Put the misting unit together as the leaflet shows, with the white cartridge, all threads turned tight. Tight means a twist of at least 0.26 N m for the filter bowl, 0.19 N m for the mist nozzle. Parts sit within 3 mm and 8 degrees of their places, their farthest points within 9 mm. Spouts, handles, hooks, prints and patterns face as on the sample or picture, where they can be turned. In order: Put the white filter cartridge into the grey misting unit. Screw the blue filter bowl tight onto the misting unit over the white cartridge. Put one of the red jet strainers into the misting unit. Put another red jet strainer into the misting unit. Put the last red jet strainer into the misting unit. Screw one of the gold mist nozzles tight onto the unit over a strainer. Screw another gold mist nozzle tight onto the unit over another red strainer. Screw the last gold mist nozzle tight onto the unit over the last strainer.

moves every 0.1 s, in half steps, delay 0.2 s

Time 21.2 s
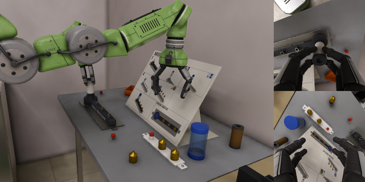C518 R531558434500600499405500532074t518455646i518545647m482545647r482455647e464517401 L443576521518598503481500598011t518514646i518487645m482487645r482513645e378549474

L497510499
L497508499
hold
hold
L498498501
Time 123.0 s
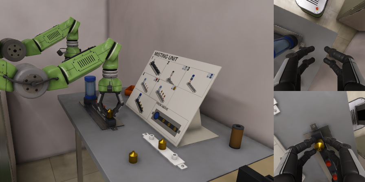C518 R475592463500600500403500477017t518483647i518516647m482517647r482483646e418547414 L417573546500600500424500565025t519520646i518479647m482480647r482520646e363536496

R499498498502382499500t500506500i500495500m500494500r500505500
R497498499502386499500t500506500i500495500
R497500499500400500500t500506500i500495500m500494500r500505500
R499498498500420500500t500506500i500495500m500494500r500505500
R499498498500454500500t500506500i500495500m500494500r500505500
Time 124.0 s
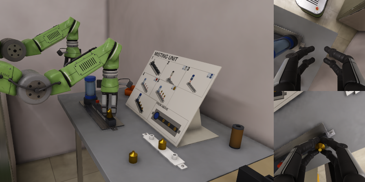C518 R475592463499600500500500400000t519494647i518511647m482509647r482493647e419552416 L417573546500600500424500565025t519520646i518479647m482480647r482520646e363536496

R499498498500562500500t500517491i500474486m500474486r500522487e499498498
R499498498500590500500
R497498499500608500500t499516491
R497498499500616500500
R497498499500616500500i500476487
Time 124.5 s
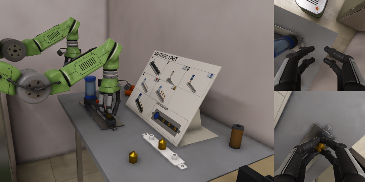C518 R475592463499600500451500413000t519497646i518507646m482505646r482495645e419552415 L417573546500600500424500565025t519520646i518479647m482480647r482520646e363536496

R497498499500616500500
R498498501499618498500
R498498501500618500500e499486498
R498498501500616500500
R500498500500616500500
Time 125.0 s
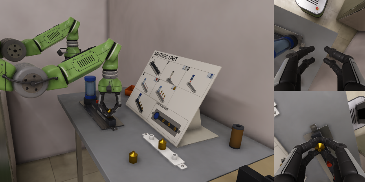C518 R475592463500600500400500502000t519497646i518507646m482505646r482495645e418547414 L417573546500600500424500565025t519520646i518479647m482480647r482520646e363536496

R498498501500618500500
R498498501500618500500
R498498501500616500500e500486500
R497498499500616500500
R497498499500618500500
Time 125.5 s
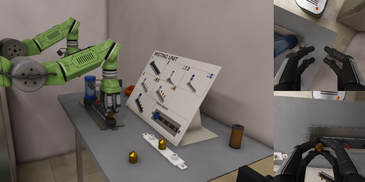C518 R475592463500600500454500589000t519497646i518507646m482503645r482497644e417542414 L417573546500600500424500565025t519520646i518479647m482480647r482520646e363536496

R497498499500616500500
R497498499500616500500
R498498501500618500500
R498498501500618500500r500519489
R498498501500616500500e500488500
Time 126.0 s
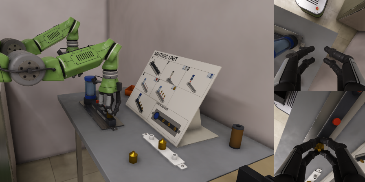C518 R475592463500600499556501583000t519497646i518507646m482503645r482497644e417537413 L417573546500600500424500565025t519520646i518479647m482480647r482520646e363536496

R498498501499616498500
R498498501499616498500
R498498501502618499500e500488500
R498498501502618499500e500498500
R498498501500616500500e503502501
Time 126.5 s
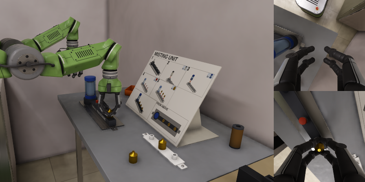C518 R475592463500600499600500490000t519497646i518507646m482503646r482497644e416532413 L417573546500600500424500565025t519520646i518479647m482480647r482520646e363536496

R498498501500616500500e503500503
R498498501500616500500m500478487
R498498501500602500500t499509494i500484491m500486491r500512493
R500498500500580500500t499496499i500498498m500501498r500498500e503502501 Le501498502
R500498500500546500500t499488500i500508500m500511500r500488502
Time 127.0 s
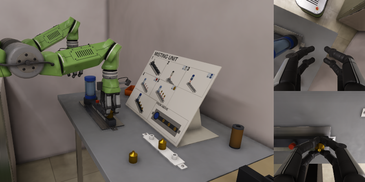C518 R475592463499600500540500408000t519497646i518507646m482504646r482497644e416531413 L417573546500600500424500565025t519520646i518479647m482480647r482520646e363536496

Rt499488501i500510501m500513501r500485503
Rt500490501i500510501m500514502r500485503
Rt500496501i500507501m500510502
Ri500502500m500503500r500498500
Rm500499500r500501500
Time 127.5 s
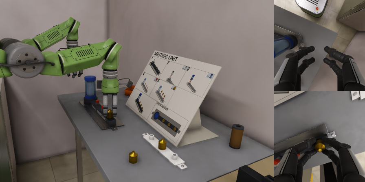C518 R475592463499600500513500401017t518483646i518516646m482517646r482483646e416531413 L417573546500600500424500565025t519520646i518479647m482480647r482520646e363535496

Ri500499500
R499498496
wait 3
R499500498500470500500
R499500498500436500500
R497498499502408499500
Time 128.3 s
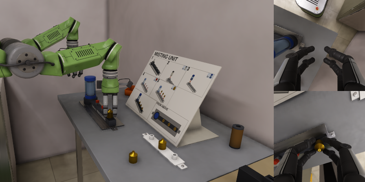C518 R475592463499600500513500401018t518483647i518517647m482517647r482483647e416531413 L417573546500600500424500565025t519520646i518479647m482480647r482520646e363535496

R497498499502394499500
R499498496500386500500
R499498498500384500500
R499500498500384500500
R497500499500384500500
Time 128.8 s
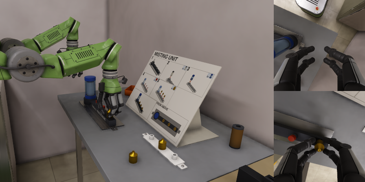C518 R475592463500600500581500442018t518483647i518517647m482517647r482483647e416534413 L417573546500600500424500565025t519520646i518479647m482480647r482520646e363535496

R497500499500384500500
R499498498500384500500
R499498498500384500500
R499498498500384500500
R497500499500384500500
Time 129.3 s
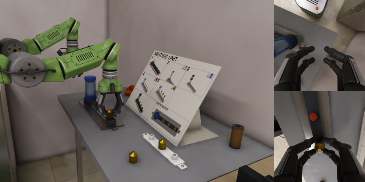C518 R475592463500600499590500543018t518483647i518517647m482517647r482483647e417539413 L417573546500600500424500565025t519520646i518479647m482480647r482520646e363535496

R497500499500384500500
R499500498500384500500
R499498498501384502500
R499498496500384500500
R499498498500384500500
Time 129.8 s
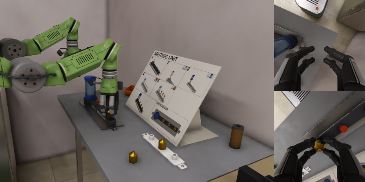C518 R475592463501600500505500600018t518483647i518517647m482517647r482483647e417543414 L417573546500600500424500565025t519520646i518479647m482480647r482520646e363535496

R497500499500384500500
R499500498500384500500
R499498498500384500500
R499498498500384500500
R499498498500384500500
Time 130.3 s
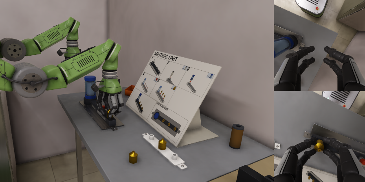C518 R475592463500600500415500553018t518483647i518517647m482517647r482483647e418547414 L417573546500600500424500565025t519520646i518479647m482480647r482520646e363535496

R499498498500384500500
R497500499500384500500
R497498499502386499500t500503500i500497500m500497500r500503500
R497498499502384499500t500506500i500495500m500495500r500505500
R499498498500386500500i500495500r500505500
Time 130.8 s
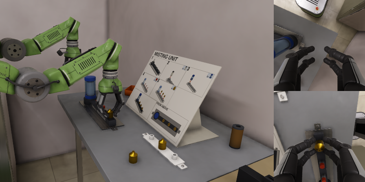C518 R475592463500600500413500451018t518483647i518517647m482517647r482483647e419551415 L417573546500600500424500565025t519520646i518479647m482480647r482520646e363535496

R499500498500402500500t500506500i500495500m500495500r500505500
R499500498500422500500t500506500i500495500m500495500r500505500
R499498496500454500500t500506500i500495500m500495500r500505500
Rt500505500i500495500m500495500r500505500
Ri500495500m500494500r500501500
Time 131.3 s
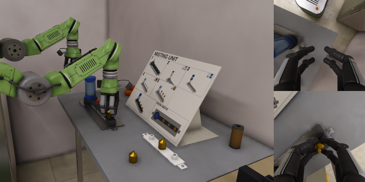C518 R475592463500600500488500401004t518491647i518511647m482511647r482489647e419554415 L417573546500600500424500565025t519520646i518479647m482480647r482520646e363535496

Rt500507497i500491496m500491496r500509496
R499500498500506500500t500512493i500483491m500483491r500517491
R499500498500530500500t500513492i500483490m500484490r500518490
R499498498500560500500t500514493i500482491m500484491r500518491
R499498498500588500500m500484492
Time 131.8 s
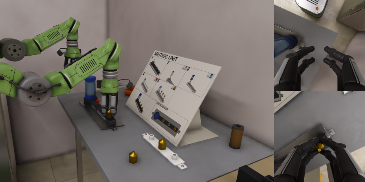C518 R475592463499600500494500400000t519495647i518507647m482506646r482493646e419554415 L417573546500600500424500565025t519520646i518479647m482480647r482520646e363535496

R499498498500606500500t499514493i500481490m500482491r500519491
R499498498500614500500t499516492i500478488m500479489r500521489
R499498498500616500500t499517490i500476486m500477487r500523487
R499498498499616498500t499517491i500476487
R499498498499616498500
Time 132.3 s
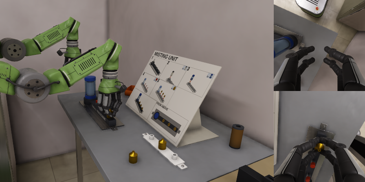C518 R475592463499600500424500435000t519496646i518506646m482506646r482495646e419551415 L417573546500600500424500565025t519520646i518479647m482480647r482520646e363535496

R499498498500614500500
R499498498500614500500
R497498499500616500500
R497498499500616500500
R499498498502614499500
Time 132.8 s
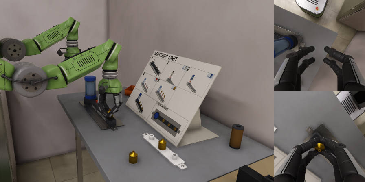C518 R475592463500600500406500535000t519496646i518506646m482506646r482495645e417545414 L417573546500600500424500565025t519520646i518479647m482480647r482520646e363535496

R499498498502614499500e499486498
R497498499500614500500
R499498498500616500500
R499498498500616500500
R499498498500616500500e503484501
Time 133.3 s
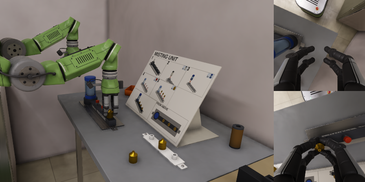C518 R475592463500600500484500599000t519496646i518506646m482506646r482495646e417541413 L417573546500600500424500565025t519520646i518479647m482480647r482520646e363535496

R499496498500614500500
R499496498500614500500
R499498498500616500500t499516491i500482489m500480489r500517490
R499498498500616500500t499516491i500482489m500477487r500519489
R497496497501616497500e499488498
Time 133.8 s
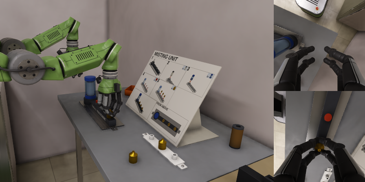C518 R475592463500600499578501562000t519497646i518501644m482506646r482498644e416536413 L417573546500600500424500565025t519520646i518479647m482480647r482520646e363535496

R497496497499616498500m500475486
R499498498500618500500r500516490e503494501
R499498498500618500500
R499498498500616500500t500518491i500487493m500477488r500513493
R499498498500612500500i500486492m500475487r500513492
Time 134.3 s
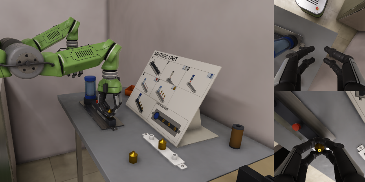C518 R475593463500600499593500462000t519493647i518499643m482509647r482501643e416532413 L416573546500600500424500565025t519520646i518479647m482480647r482520646e363535496

R497498499500600500500t500511493i500495496m500484491r500504496
R497498499500580500500t500495498i500512502m500501497r500487502
R499498498499548498500t500485498i500525504m500514499r500474504
Rt500486499i500528505m500515500r500472505
Ri500526503r500473503
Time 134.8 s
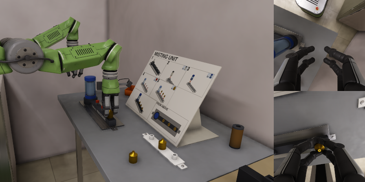C518 R475593463499600500525500403000t519489648i518499642m482510647r482501642e416528413 L417573546500600500424500565025t519520646i518479647m482480647r482520646e363535496

Ri500511501r500489501
Ri500502500r500498500
Rr500503500
Ri500497500
R497498499
